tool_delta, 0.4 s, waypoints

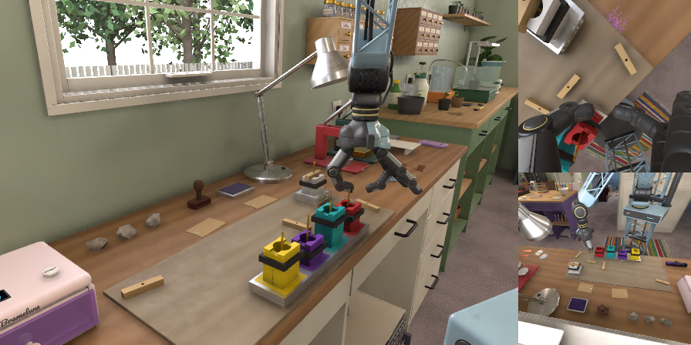R 252 326 843, 3 100 -1, 100 -3 -2, 28, tips 0 -29 158, 30 121 161, 0 23 160, -30 125 157. Camera 415, 0 32 95, 100 -1 0

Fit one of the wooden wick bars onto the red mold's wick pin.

R567539543496504434494t500502501i500505496m500497500r500500500
